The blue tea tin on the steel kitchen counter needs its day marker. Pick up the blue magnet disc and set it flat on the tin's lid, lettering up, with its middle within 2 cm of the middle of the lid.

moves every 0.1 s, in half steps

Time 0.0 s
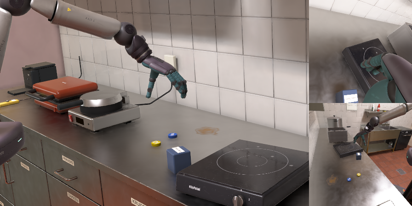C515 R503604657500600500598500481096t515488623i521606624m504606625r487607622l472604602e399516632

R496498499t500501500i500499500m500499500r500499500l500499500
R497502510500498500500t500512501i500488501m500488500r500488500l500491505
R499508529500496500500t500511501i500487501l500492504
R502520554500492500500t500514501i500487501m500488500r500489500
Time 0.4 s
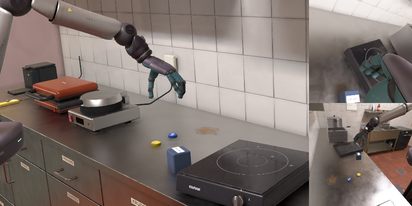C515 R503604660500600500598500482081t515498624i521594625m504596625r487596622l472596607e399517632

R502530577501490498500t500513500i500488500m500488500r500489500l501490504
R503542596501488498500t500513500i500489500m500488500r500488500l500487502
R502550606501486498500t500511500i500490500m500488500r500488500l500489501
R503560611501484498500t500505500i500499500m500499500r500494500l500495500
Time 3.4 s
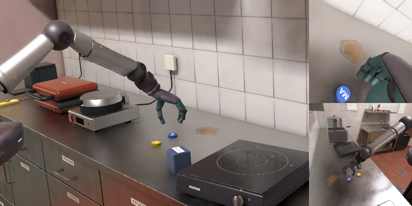C515 R506646721502600501599498513048t515515624i521578625m504578625r488579622l473581609e419549665

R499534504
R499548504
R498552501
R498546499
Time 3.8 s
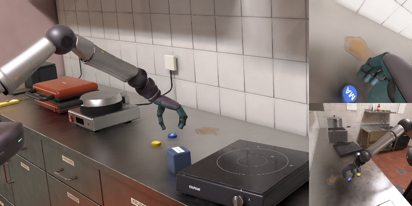C515 R506653722502600500599498513048t515515624i521578625m504578625r488579622l473581609e420554668

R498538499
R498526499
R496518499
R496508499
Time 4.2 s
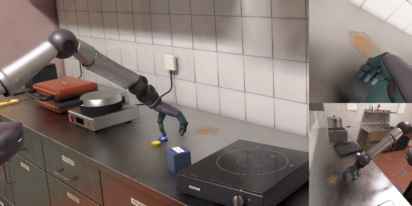C515 R506658722502600501599498512048t515515624i521578625m504578625r488579622l473581609e421557670

hold
hold
hold
R493480494
R487462486
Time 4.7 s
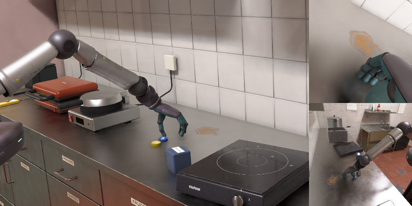C515 R506659722502600501599498513048t515515624i521578625m504578625r488579622l473581609e421557670

R474452474
R462462463
R455488459
R457512459
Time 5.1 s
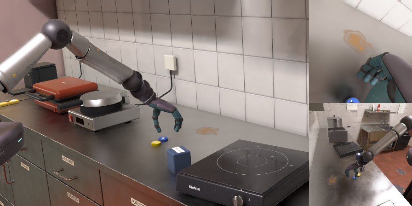C515 R501653717502600501599498513048t515515624i521578625m504578625r488579622l473581609e416547668

R467528468
R480530480e497504510
R490526489e504512507
R495520495e507512506
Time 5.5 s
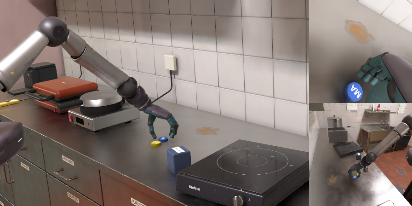C515 R497657714502600501599498513048t515515624i521578625m504578625r488579622l473581609e415547670

hold
hold
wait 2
R498500499t500505500i500495500m500496500r500495500l500496500
R498500501
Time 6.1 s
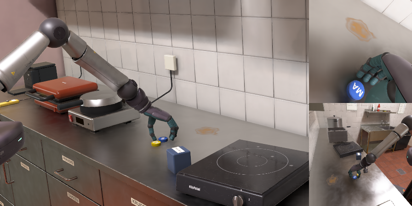C515 R497659713502600501599498513047t515516624i521577625m504577625r488578622l473580609e415547670

Ri500495500m500496500r500495500l500496500
Rt500504500i500495500m500496500r500495500l500496500
Ri500495500m500496500r500495500l500496500
Rt500503500i500495500m500496500r500495500l500495500
